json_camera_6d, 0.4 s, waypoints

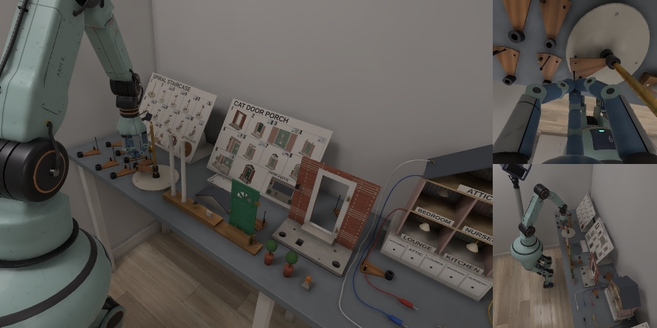R -400 -35 980, -9 86 51, 62 45 -65, 0, tips 0 -8 146, 7 4 146, -7 4 146. Base. Camera 1418, 10 -85 -52
{"arm": {"position": [-0.400, -0.035, 0.980], "rotation": [0.782, -0.255, 0.569, 0.617, 0.445, -0.649], "gripper": 0.000, "thumb": [0.000, -0.008, 0.146], "index": [0.007, 0.004, 0.146], "middle": [-0.007, 0.004, 0.146]}, "base": [0.000, 0.000, 0.000]}

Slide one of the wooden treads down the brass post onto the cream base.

{"arm": {"position": [-0.400, -0.033, 0.981], "rotation": [0.782, -0.256, 0.568, 0.617, 0.446, -0.648], "gripper": 0.000, "thumb": [0.000, -0.001, 0.142], "index": [-0.003, -0.002, 0.140], "middle": [0.004, -0.002, 0.139]}, "base": [0.000, 0.000, 0.000]}
